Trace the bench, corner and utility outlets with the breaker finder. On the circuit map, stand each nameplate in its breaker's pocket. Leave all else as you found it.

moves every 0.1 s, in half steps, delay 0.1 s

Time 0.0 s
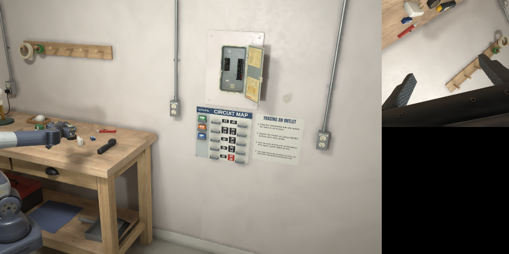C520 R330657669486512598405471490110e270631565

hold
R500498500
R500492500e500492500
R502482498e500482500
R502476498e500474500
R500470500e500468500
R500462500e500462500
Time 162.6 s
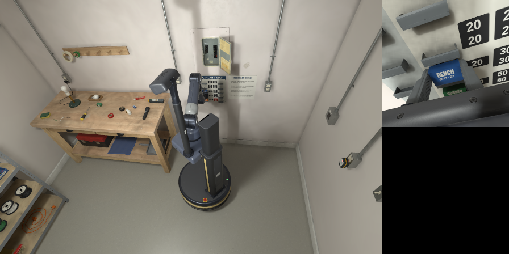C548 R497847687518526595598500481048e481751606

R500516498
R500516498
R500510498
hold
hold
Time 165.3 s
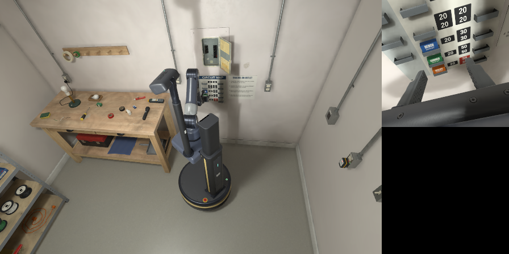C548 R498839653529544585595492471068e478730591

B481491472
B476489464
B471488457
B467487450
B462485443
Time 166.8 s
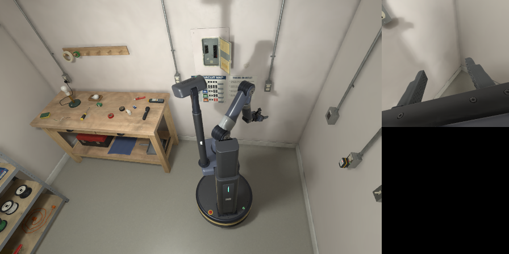C548 R629839562576544548557492418068e574730525

B449481424
B450481425
B454482431
B456483434
B459484438
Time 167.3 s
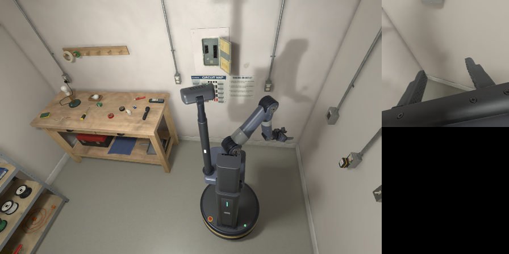C548 R661839500586544524531492405068e598730481

B464486447
B468487452
B474489460
B479491468
B484493475
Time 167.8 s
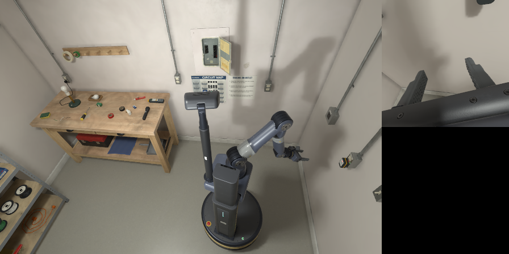C548 R671839453589544507512492401068e606730446

B489495484
B494497491
hold
hold
hold
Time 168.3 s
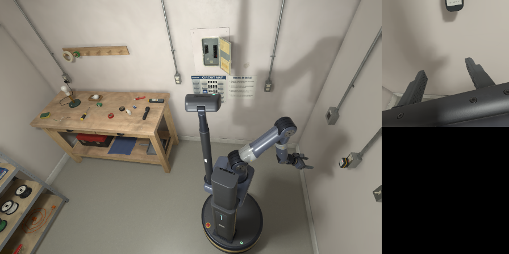C548 R673839439590544502506492400068e607730437

hold
R504494498
R529474491502508496500
R559450480503518492500
R581430475505522489500
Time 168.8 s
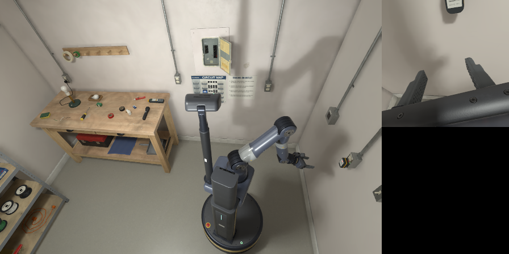C548 R676837439590543500504492400068e606729437

R592422472507524489500
R594428470507522489500
R590444474507518491500
R583474479505512494500
R564502485502504498500
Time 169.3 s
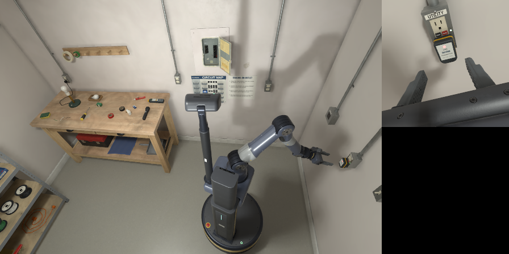C548 R700819431592535484483499401068e604726436

R535510492
R510504497
hold
hold
R519508496500500500491
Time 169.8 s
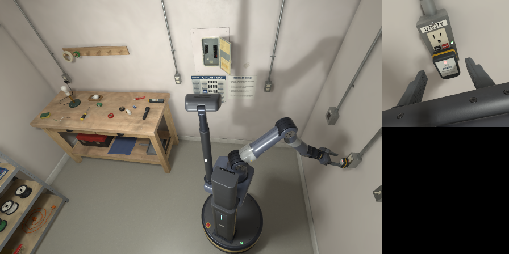C548 R710820430592534482481500402068e608730435

R541516491
R551520490
R545516491
R527508495
hold
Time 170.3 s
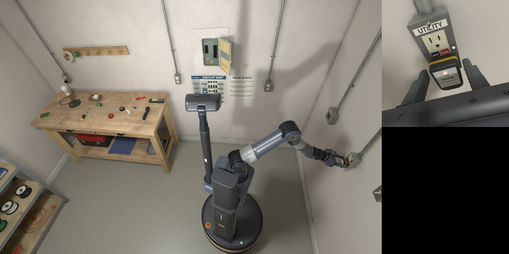C548 R720824428592535482481500402059e614737434

R498498500
R496498500500500498476
hold
R498500500
hold
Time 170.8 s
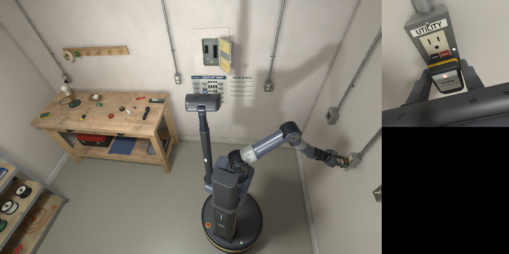C548 R721824427592534482481500402046e614738433

hold
hold
R486498502
R471498507
R457500509
R440498511
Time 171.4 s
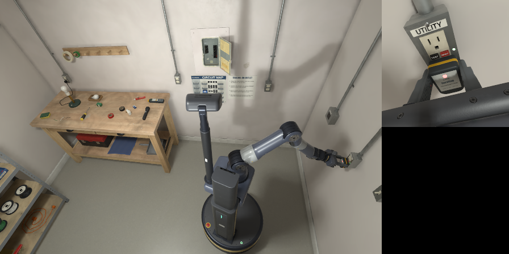C548 R721824427593534482481500402045e614737433

R417498521500500504500
R416496533503496506500
R415492561509490511500
R405484592512482515500
R399480605514478520500
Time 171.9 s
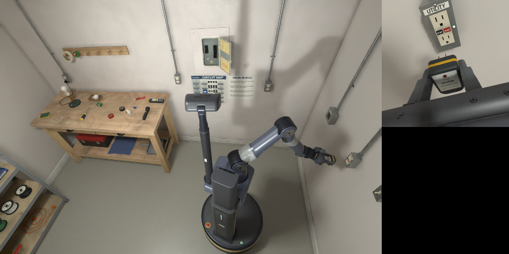C548 R701823436591538487485502401045e605728437

R397480607514476520500
R397480607514476518500
R397478607516476518500
R407480596514478518500
R423484576510482515500
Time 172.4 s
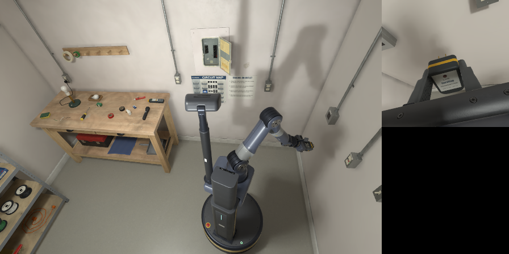C548 R673818464584553511504514401045e585714443

R455490545507490509500
R486494517
hold
hold
hold
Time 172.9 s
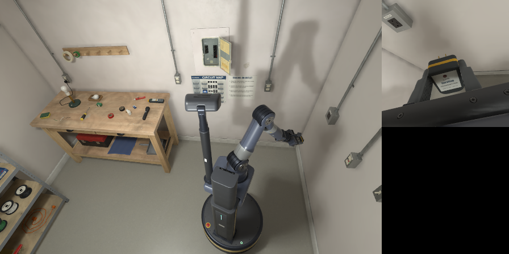C548 R663816475579558520510520403045e577710444

hold
B500501500
B500504501
B500509501
B500514502
B500518503
B499522504
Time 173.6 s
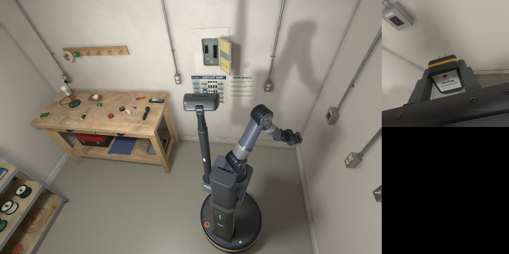C548 R660816477578558521511520403045e573710446

B499527504
B500531505
B500535506
B499539507
B499543507
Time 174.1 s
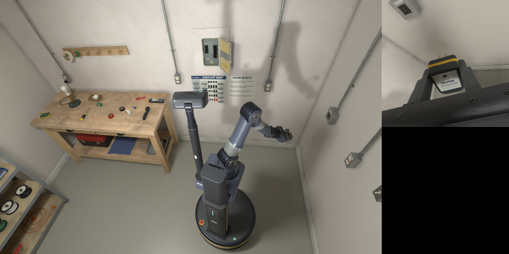C548 R645816486578558522513520403045e559710453

B499548508
B499550508
B499554509
B499558510
B498559510
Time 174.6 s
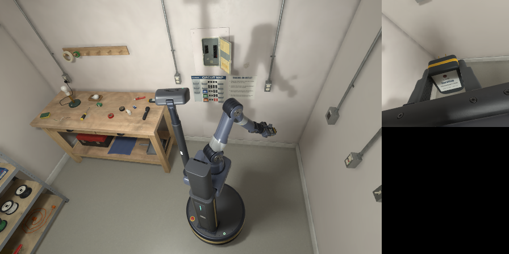C548 R619816501577558525516520403045e534710466

B498562510
B499564511
B499567511
B498569512
B498572512
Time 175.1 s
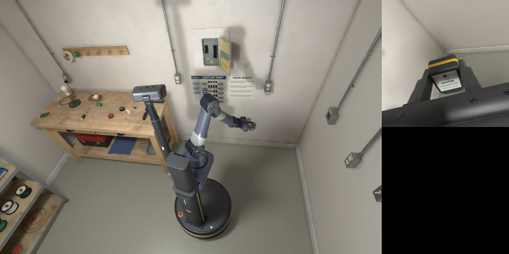C548 R585816520576558528519520404045e501710481

B498573512
B498574512
B498573512
B498574513
B498576513
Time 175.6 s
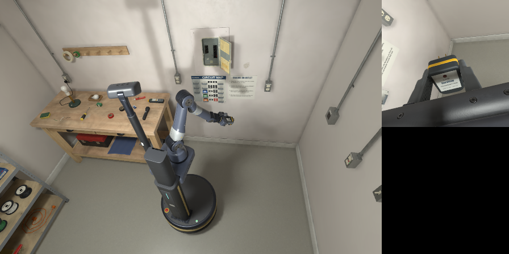C548 R544816540575558531524520405045e463710497

B498574512
B499575512
B499573513
B498574513
B498571512
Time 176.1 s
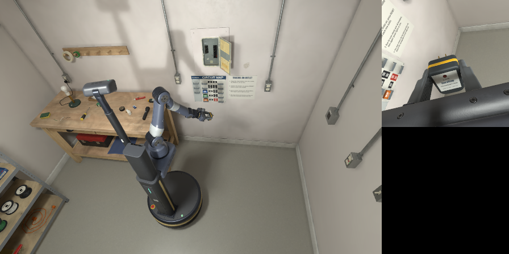C548 R501816559573558535528520406045e422710512

B498570511
B498569511
B498565511
B499563511
B499561510
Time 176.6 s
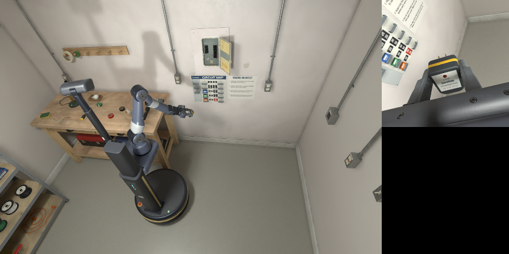C548 R460816574572558538533520408045e383710524

B499558510
B499556509
B499553509
B499550508
B499545508
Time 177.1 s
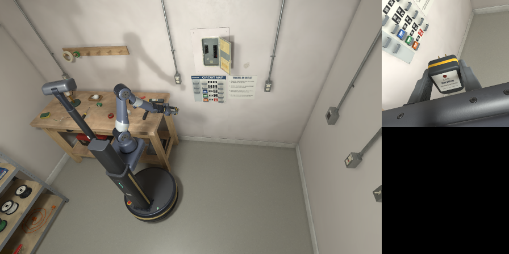C548 R426816586570558541536520409045e351710533

B499542507
B499537506
B499534506
B499529505
B500526504
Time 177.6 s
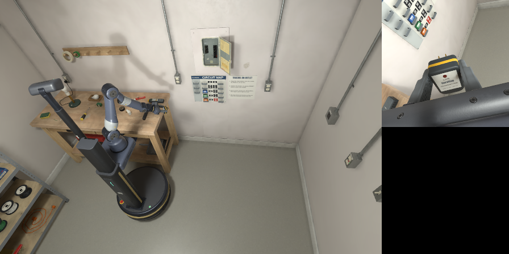C548 R402816593569558542538520410045e329710538

B500521503
B500516503
B500511502
B500507501
hold
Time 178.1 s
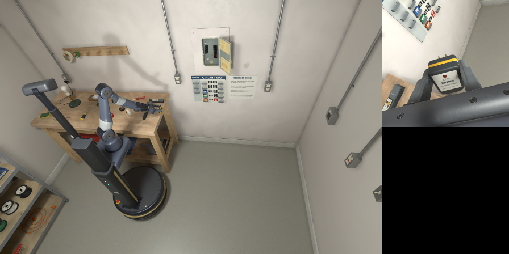C548 R390816596569558543539520410045e318710540

hold
hold
hold
hold
R460506518499490508500
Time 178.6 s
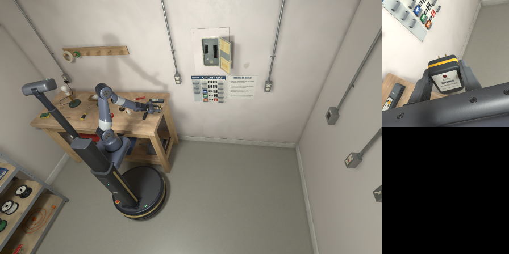C548 R390816596569558543539520410045e317710540

R415514539496480518500
R388518550493474523500
R373518554493470527500
R365518553493470527500
R361516551493470527500
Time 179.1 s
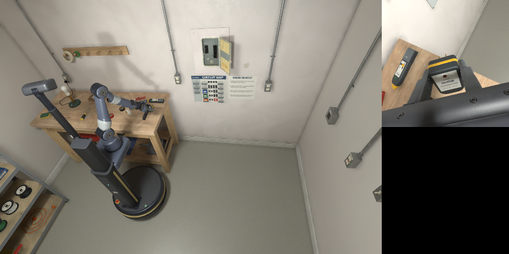C548 R364820607547571552553524419045e310708540

R366512549491470527500
R368510545489472525500
R370508544487474523500
R362508543485474522500
R358508542486474521500
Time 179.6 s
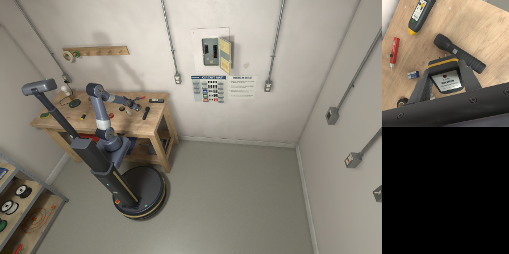C548 R329824619516584552566530431045e301707542

R359508540484472518500
R361508537482474516500
R361506535482476514500
R363506533483476510500
R368506531481476506500
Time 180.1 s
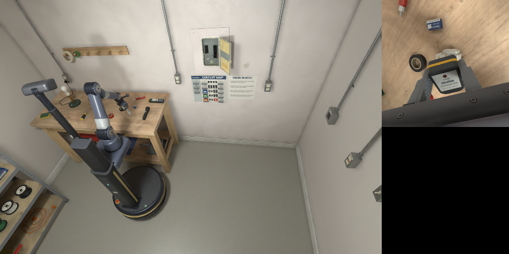C548 R291827629494592539576529443045e293709550

R366506531482478502500
R368506529482480498500
R370510530484482496500
R370514532485482494500
R374520530485484492500
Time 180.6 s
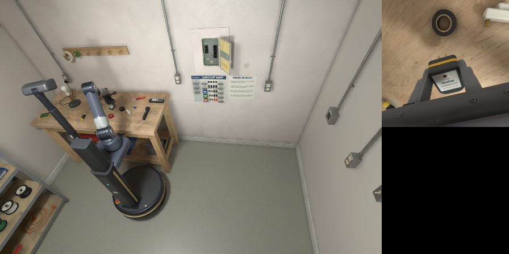C548 R255829638490597521587519454045e279716562

R376526530487484490500
R376530530489486489500
R378534530491488487500
R392532526493488489500
R411528520495490491500
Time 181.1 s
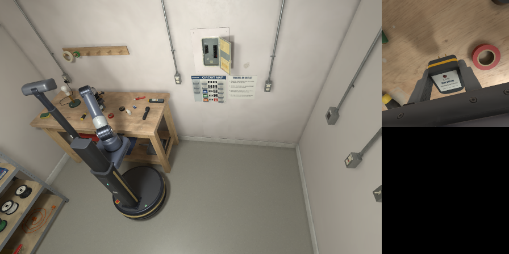C548 R222838647499600508593503465045e258734576

R448516512498496496500
R483504504
R500496500
hold
hold
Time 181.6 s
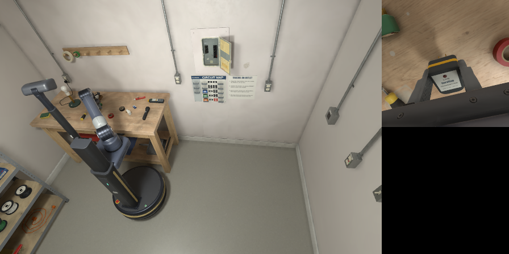C548 R212841649502600507595500467045e249744580

hold
hold
R504496498
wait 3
R502538496504498498500
R502572496506500497500
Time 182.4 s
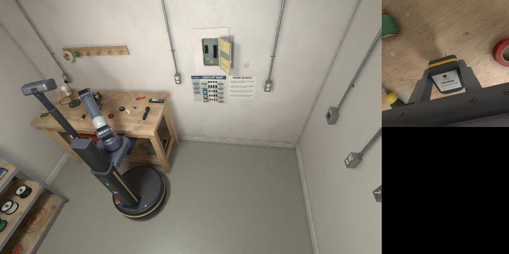C548 R212841649502600507595501467045e250744580

R502564496
R502528498
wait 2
R500500498
hold
R500500498500500500515
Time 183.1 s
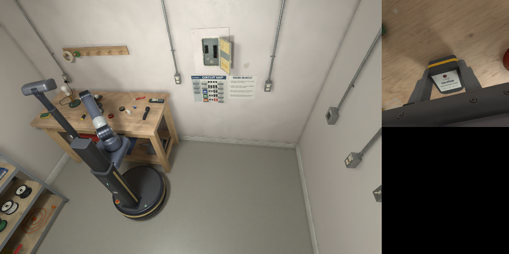C548 R212853649504599509595500467045e247749583

hold
hold
hold
hold
hold
R502462496502500500500
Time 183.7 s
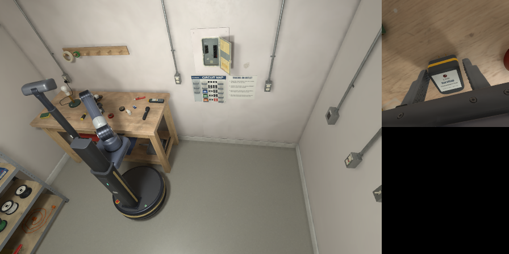C548 R212853649504599509595500467060e247749583

R510430497502502500514
R541424509504514498500
R580438525504528496500
R610458539507538495500
R630478545507542493500
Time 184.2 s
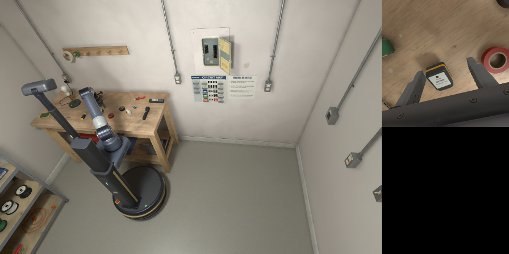C548 R224838653507599512589499454074e253740580

R636492542505544493500
R636496540505544491500
R641496536505542489500
R643494532506540487500
R642492530506538487500
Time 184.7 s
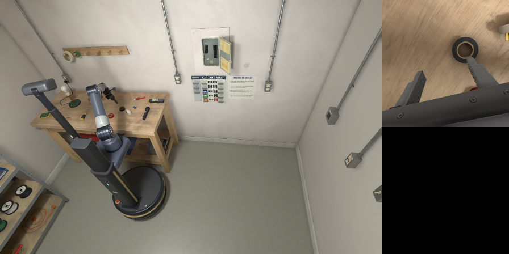C548 R261836664520597512563496423074e268739585

R642492528506538485500
R642492528506538485500
R638490528506536485500
R640492524506536485500
R645494520506538485500
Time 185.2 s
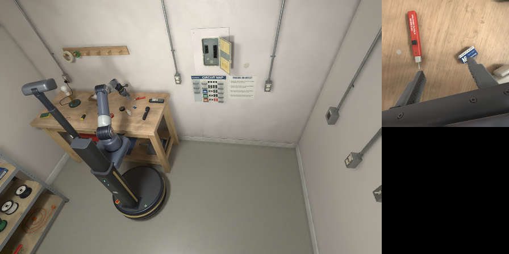C548 R299834673537593506531494405074e282744591

R639502514506538485500
R638508510506538487500
R636520505505536489500
R637532501505534491500
R619536499505530493500
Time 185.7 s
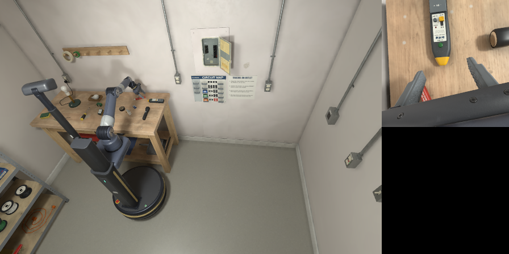C548 R337837676548588495495497400074e298758598

R595530499507524495500
R553516498504512498500
R518504498502504498500
hold
hold
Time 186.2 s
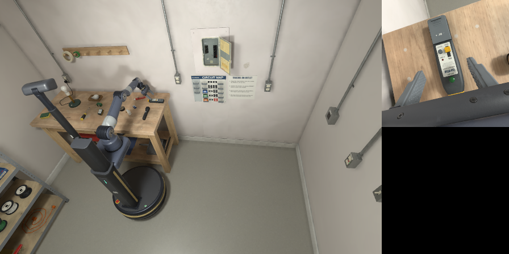C548 R354843676549586490481500402074e308772601

hold
hold
R498498498
hold
R498498498
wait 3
R517524494500500502488
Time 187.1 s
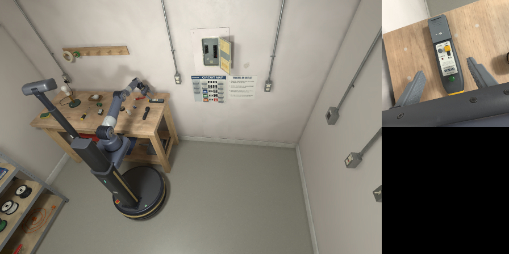C548 R354842676550586491481500402074e307771601

R531552489
R540564486500502500500
R533556490
R521532492
hold
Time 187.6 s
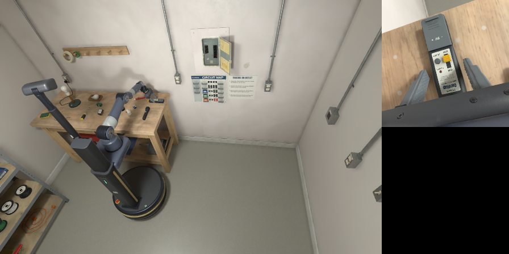C548 R361855674549587490480500402062e312779602

R500498498
R498498498500500500476
hold
hold
hold
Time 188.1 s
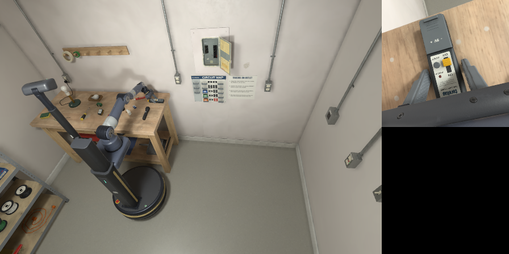C548 R362856674549587490480500402051e312780602

hold
hold
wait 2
R498460500500498500500
R491422505500492500500
R470406519498472498500
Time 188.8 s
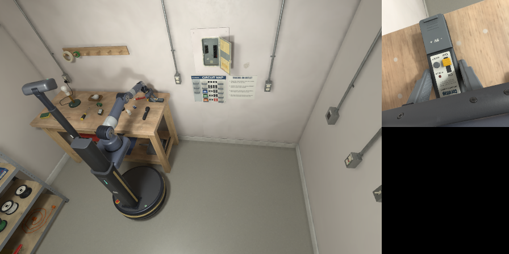C548 R361851674549587491481500402047e312778602

R448418530494452495500
R431436538495442493500
R423456542496436496500
R415468541498434500500
R409474536500436504500
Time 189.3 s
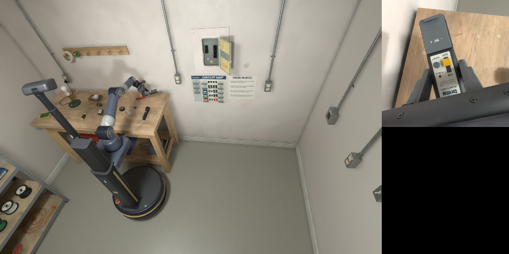C548 R345834684551585513531496405047e303758598

R400482533499436508500
R394490528499436510500
R395494524499436510500
R391494520501436510500
R388494515503436510500
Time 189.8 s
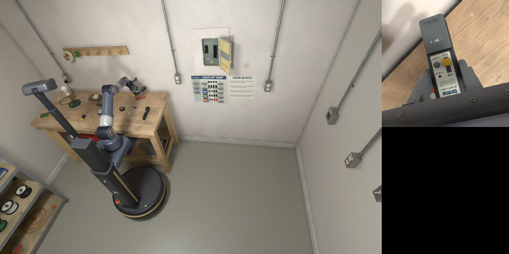C548 R316831693528588537580499440047e295747593

R386496515503436508500
R385504519503436506500
R385514523503436506500
R387524519504436502500
R386530515504434500500
